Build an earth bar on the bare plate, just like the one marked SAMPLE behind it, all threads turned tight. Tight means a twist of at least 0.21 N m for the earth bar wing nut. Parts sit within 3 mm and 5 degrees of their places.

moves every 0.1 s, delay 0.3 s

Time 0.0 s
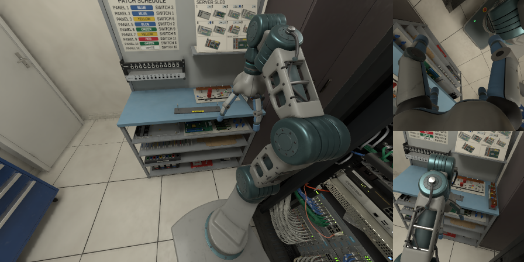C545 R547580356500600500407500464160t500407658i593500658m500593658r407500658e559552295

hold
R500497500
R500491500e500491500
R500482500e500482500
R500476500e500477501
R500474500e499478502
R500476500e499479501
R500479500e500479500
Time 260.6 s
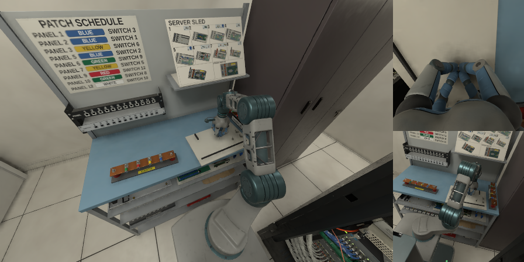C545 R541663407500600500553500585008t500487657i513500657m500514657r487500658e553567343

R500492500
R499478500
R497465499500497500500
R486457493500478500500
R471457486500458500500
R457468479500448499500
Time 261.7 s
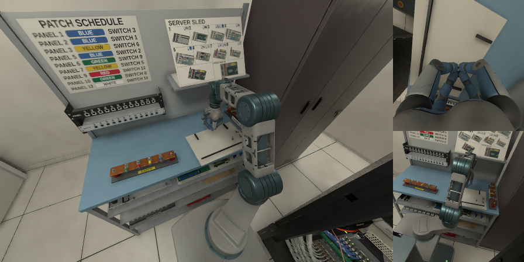C545 R521640397500600500475500597008t500487657i513500658m500514657r487500658e546559331

R442500473499443500500
R444500472499442500500
R443500472500442501500
R443500472500442501500
R444500473500442500500
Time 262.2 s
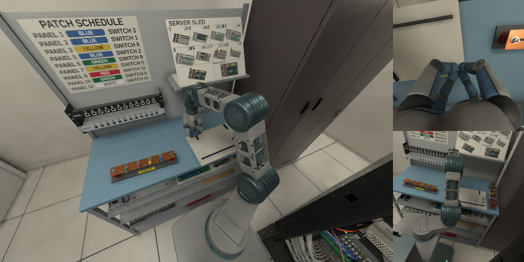C545 R491640382501600500403501526008t500487657i513500658m500514657r487500658e534559328

R444501473500443500500
R444500472500443500500e466508500
R444500472500443501500e464512501
R444500472500443501500
R444500473500444501500
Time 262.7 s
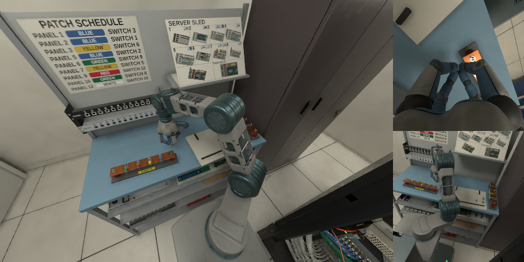C545 R464641369500600500424500435008t500487657i513500658m500514657r487500658e522560328

R444500472500445500500
R444500472500445500500
R444500473500446501500
R447501474500450501500
R460502480500469501500
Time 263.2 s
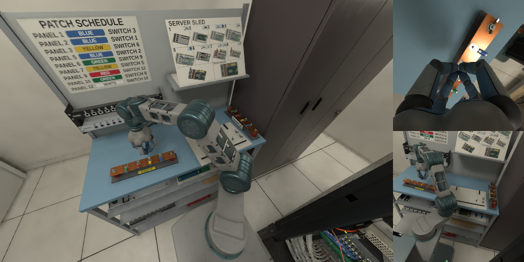C545 R434641354500600500518500402008t500487657i513500658m500514657r487500658e500566328

R475503487500489501500
R489502495
hold
hold
R501500500501500500500
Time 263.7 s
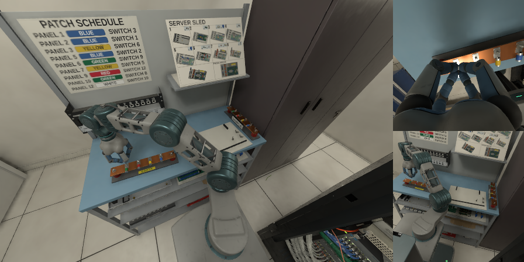C545 R411641342500600499576499435008t500487657i513500658m500514657r487500658e481573325

hold
hold
R500500500
hold
hold
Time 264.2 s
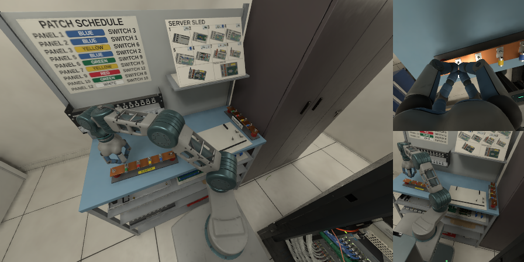C545 R409642342500600500576500435008t500487657i513500658m500514657r487500658e480573324

R500508500500490500500
R500516500500482500500e500508501
R500516500500486500500
R500510501
R500505500500499500500
R501504500
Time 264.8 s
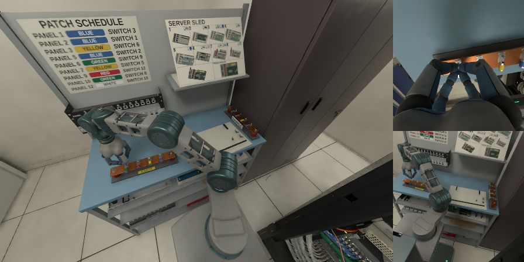C545 R409645341500600500584500445008t500487657i513500658m500514657r487500658e479574325

R501503500
R500502501
R500501500
hold
hold
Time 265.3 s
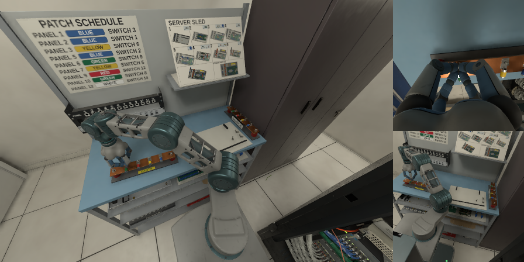C545 R409648341500600500586500450008t500487657i513500658m500514657r487500658e479575325

hold
Rt500502499i497500498m500498499r503500498
Rt500499500i499500500m500499500r499500500
Rt500498500i502500500m500502500r498500500
Rt500496500i504500500m500504500r496500500
Rt500495500i505500500m500505500r496500500
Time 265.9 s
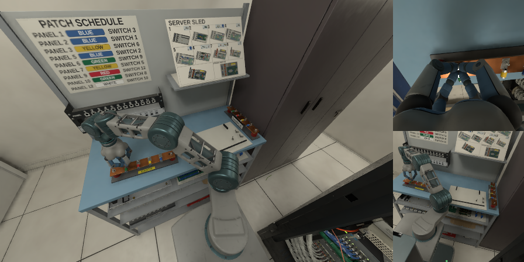C545 R409648341500600500586500449008t500487657i513500658m500514657r487500658e479575325

Rm500504500r496500500
Ri503500500m500502500r497500500
hold
R500499500
R500497500
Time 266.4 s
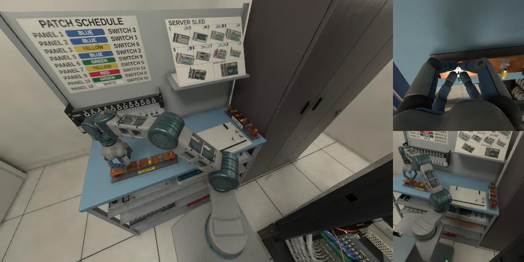C545 R409648341500600500586500449019t500481657i519500658m500519657r482500658e479575325

R501496500500513500500
R501498500500536500500
R500500500500553500500
R500500500500559500500
R500500500500560500500
R500500500500560500500e500500500
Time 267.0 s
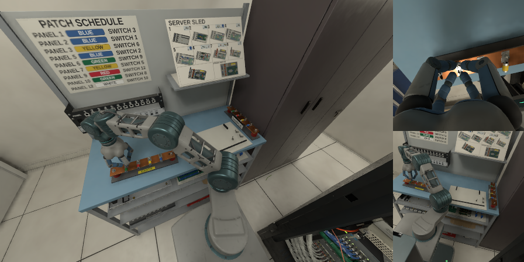C545 R410647341500600500572500431019t500481657i520500658m500519657r481500658e479575325

R500500501500560500500
R500500501500560500500
R500500500500560500500
R500500500500560500500
R500500500500559500500e500500500
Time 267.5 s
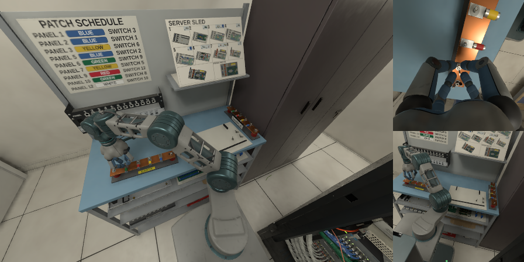C545 R410648342500600500471500404020t500480658i520500658m500520657r480500658e479574325

R500500501500559500500
R500500501500560500500
R500500501500560500500
R500501501500560500500m500499500e500501501
R501500501500560500500
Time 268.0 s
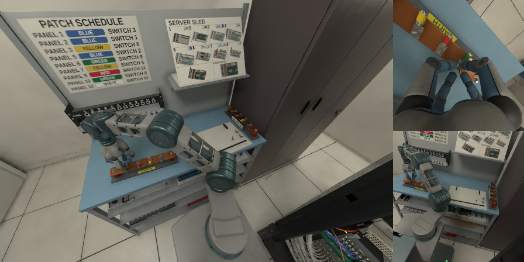C545 R410647341500600500402500481021t500480658i520500658m500520658r480500658e479573324

R501500501500560501500
R501501500500560500500
R500500499500559500500
R499500499500559500500
R500500500500560500500e502500500
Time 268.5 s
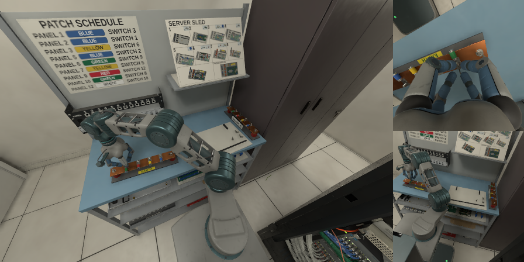C545 R410648342500600500448500586021t500480658i520500658m500520658r480500658e479572324

R500500500500560501500m500498499
R499500500500560500500
R499500500500560500500t500501499
R499501500500560500500
R500500501500560500500t500501500e502499500
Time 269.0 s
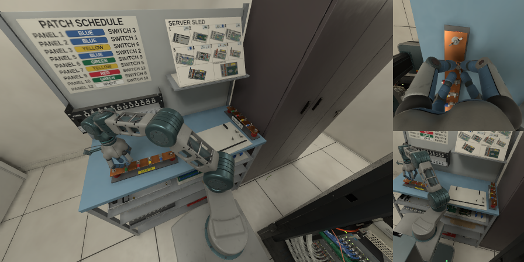C545 R410647342500600500543500590021t500480658i520500658m500520658r480500658e479571324

R500497501500537500500
R500491500500497500500
R501490500500464500500
R500494500500447500500m500501500
R500498500500441500500
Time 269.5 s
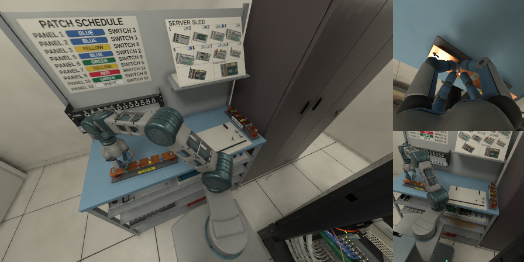C545 R409647342500600500599500516019t500480658i520500658m500519657r480500658e479570324

R500500500500439500500t500499500e501504501
R501500500500439500500
R501500500500439500500
R499500500500439500500
R499500500500439500500
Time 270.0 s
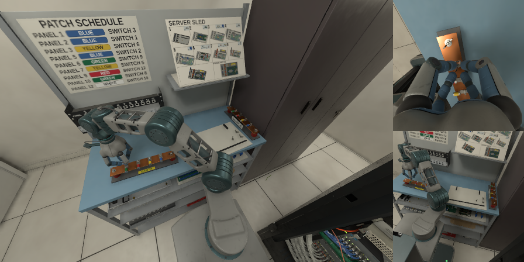C545 R410644342500600500550500586019t500481657i520500658m500519657r480500658e479570324

R500500500500439500500e501504500
R500500500500439500500
R501500500500439500500
R500500500500439500500
R500500500500439500500e500504501
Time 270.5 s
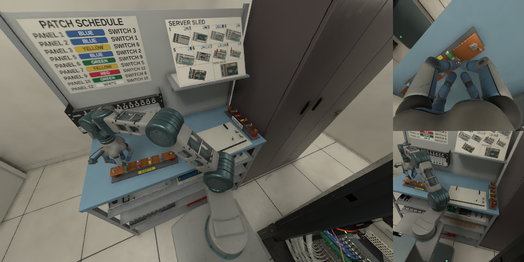C545 R409644342500600500444500583020t500480657i520500658m500520657r480500658e479571324

R500500500500440500500
R501500500500440500500
R500500500500439500500
R500500500500439500500
R500500500500439500500e500504501
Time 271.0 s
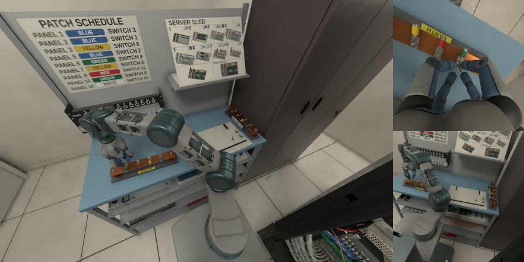C545 R409644341500600500401500486020t500480657i520500658m500520657r480500658e479572324

R500500500500439500500
R500500500500439500500
R500503500501449500500
R500509500501466500500
R501510500500495500500
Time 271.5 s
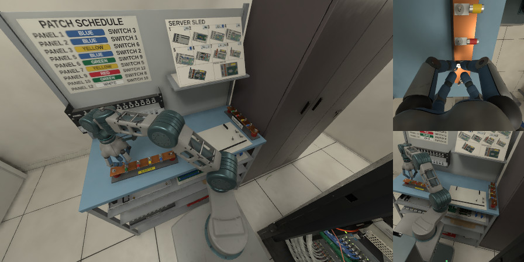C545 R409645342500600499470499405020t500480657i520500658m500520657r480500658e479574325

R500506500500530500500
R500502500500553500500e501500500
R500501500500560500500
R501501501500561500500
R501501501500562500500e501499500
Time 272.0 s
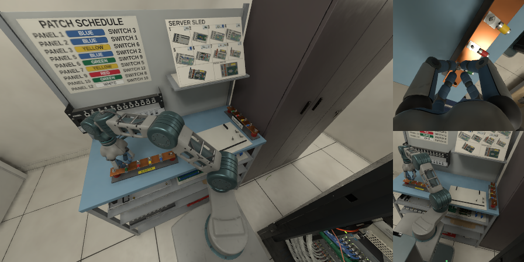C545 R409648341500600500502500400020t500480657i520500658m500520657r481500657e479574325

R500501501500562500500
R500500500500561500500
R500500500500561500500i499500499
R500500500500561500500i498500499e500500500
R500500500499561500500
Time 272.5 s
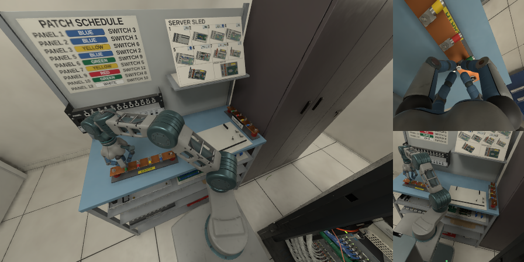C545 R409647342500600500411500455020t500480657i520500658m500520657r480500657e479573325

R500500500499561500500
R500500500500561500500
R500500500500561500500e502499500
R500500501500561500500i497500499
R500500501500561500500r501500499
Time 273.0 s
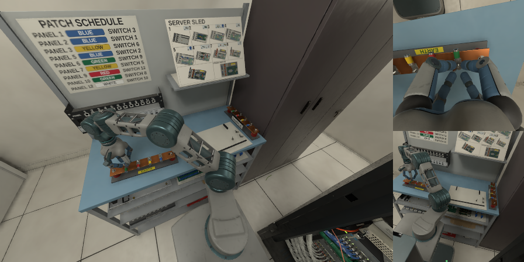C545 R409647341500600500420500561020t500480657i521500658m500520657r480500658e479572325

R500500500500561500500
R501500501500561500500e500500501
R501500501500561500500r501500500
R500500501500561500500
R501500500500561500500
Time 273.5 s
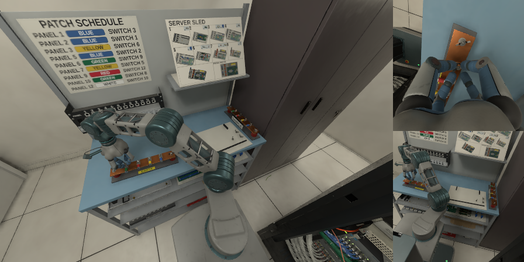C545 R410648341500600500520500598020t500480657i520500657m500520657r480500658e479571324

R501500500500561500500e500499500
R501497500501538500500
R500492500500497500500
R499490499500477500500
R499494500500484500500i501500500
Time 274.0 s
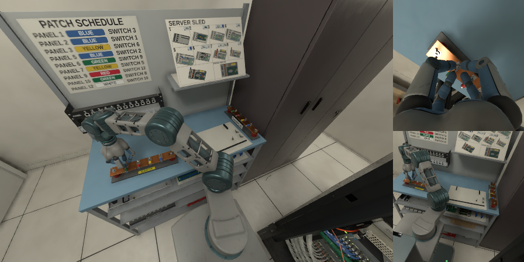C545 R410648342500600500597500525020t500480657i519500657m500520657r480500658e479571324

hold
hold
R500500500500475500500
R500500499500450500500
R501500499500440500500
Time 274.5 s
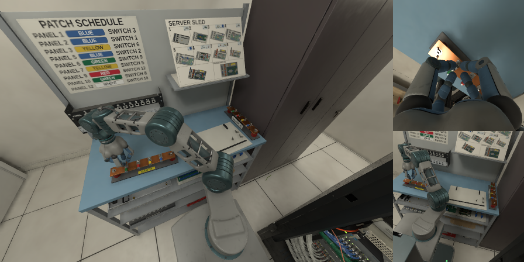C545 R409645342500600500594500535020t500480657i519500657m500520657r480500658e479570324

R501500500500440500500e501504501
R500500501500439500500
R500500501500439500500
R500500500500439500500
R500500500500439500500
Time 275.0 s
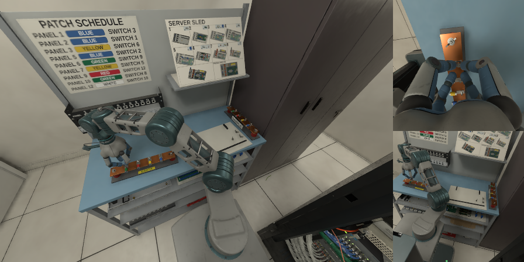C545 R410645341500600500530500595020t500480657i519500657m500520657r480500658e479571324

R500500500500439500500e501503500
R500500500500440500500
R500500500500440500500
R500499500500439500500e500504501
R500500500500439500500
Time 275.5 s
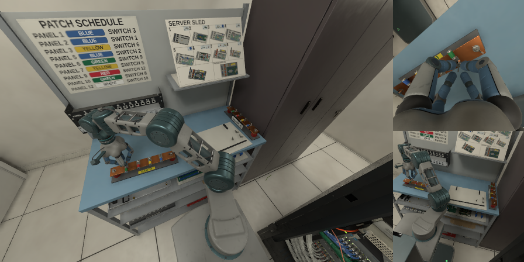C545 R409645342500600500435500576020t500480657i519500657m500520657r480500658e479572324

R501500500500439500500
R500500499500439500500
R500500500500439500500
R500500500500439500500
R500500500500439500500e501503500
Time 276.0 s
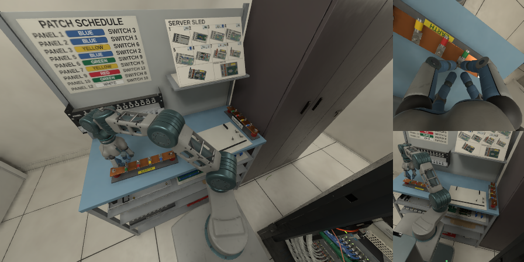C545 R410645342500600500403500475020t500480657i519500657m500520657r480500658e480573325

R500500500501439500500
R500501500501442500500
R500505500500457500500
R500511500500478500500
R500509501500513500500e500505501
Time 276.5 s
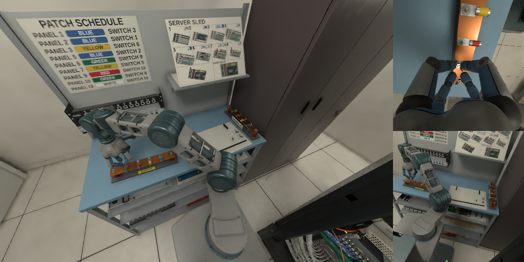C545 R410645342500600500492500400020t500480657i519500657m500520657r480500658e479574325

R500503500500544500500e500504501
R500500499500558500500
R500501500500561500500t500501500
R500501500500561500500
R500500500500561500500m500499501
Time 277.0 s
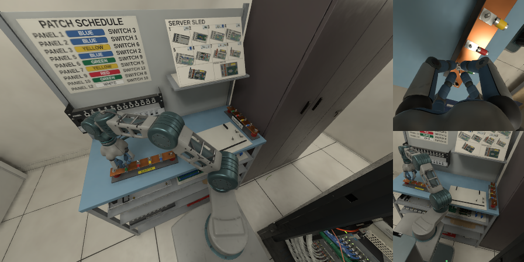C545 R409648342500600500491500400021t500480658i519500657m500520657r480500658e479575325

R499500500500561500500e499501500
R500500501500561500500
R500501501500561500500
R500501501500561500500
R500501501500561500500
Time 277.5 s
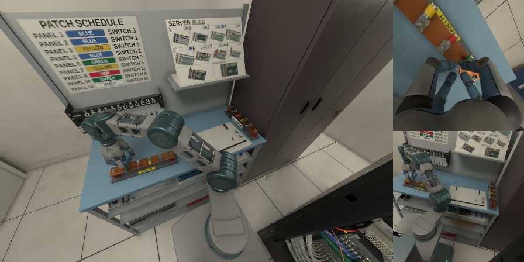C545 R409648341500600500403500475020t500480658i519500657m500519658r480500658e479574325

R501501501500561500500e500500500
R501501501500561500500m500501500
R501500501499561500500
R501500501499561500500
R500500500500561500500t500501499m500500499e500500500
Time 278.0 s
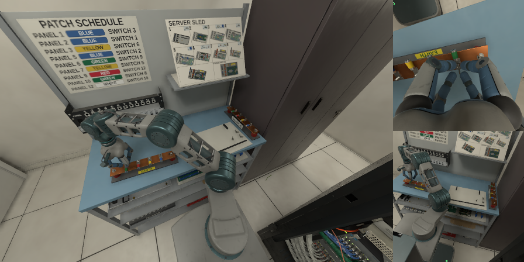C545 R409648342500600500427500569019t500480658i519500657m500519658r480500658e479573324

R500500500500561500500
R499500500500561500500
R499500500500561500500
R499500500500561500500
R500500500501561500500e499501499
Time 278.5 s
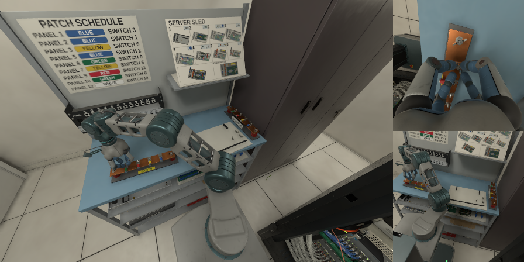C545 R410648342500600500530500595021t500480657i519500657m500520658r480500658e479572325

R500499500501554500500
R501494500500519500500t500501500
R500489500500479500500
R500491500500453500500
R500496500500443500500
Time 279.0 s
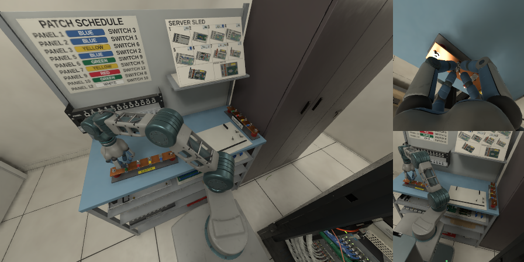C545 R409648341500600500598500518020t500480657i519500657m500520657r480500658e479571324

R500500500500440500500t500499501
R500500500500439500500e501505501
R500500500500439500500t500499500
R500500500500439500500
R500501500500439500500
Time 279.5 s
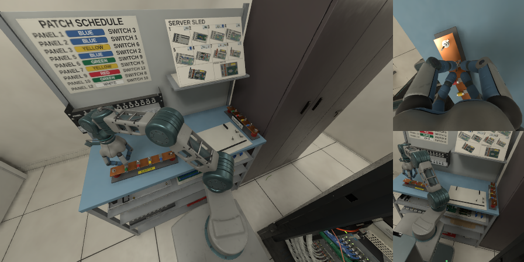C545 R409645342500600500560500580019t500481657i519500657m500519657r480500658e479570324

R500500500500439500500
R500500500500439500500
R500500500500439500500e501504501
R500500500500439499500
R501499500500439500500
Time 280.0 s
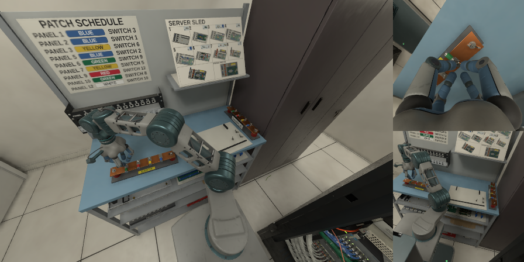C545 R410645342500600500454500589020t500480657i519500657m500519657r480500658e479572324

R500500500500439500500
R500500500500439500500
R500500500500439500500e500505501
R500500500500440500500
R501500500500440500500
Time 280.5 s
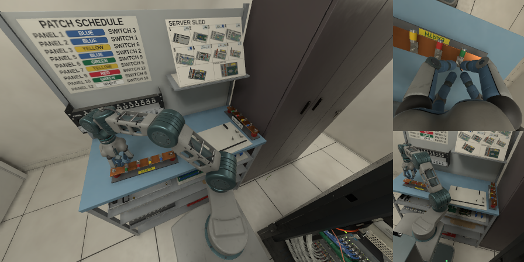C545 R410645342500600500400500496020t500480657i519500657m500519657r480500658e480573325

R500500500500439500500
R500500500500439500500
R500501500500442500500
R500506500501457500500
R500511500500474501500
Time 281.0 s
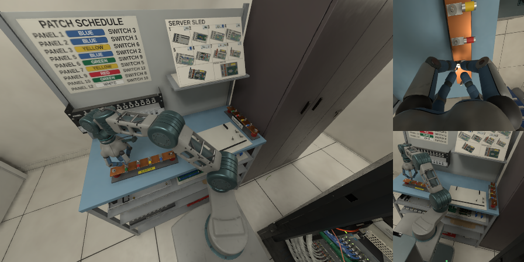C545 R410645342500600499460500409020t500480657i519500657m500519657r480500658e480574325

R500509500500488500500
R500503500500496500500
hold
hold
R501500500500525500500e502502500
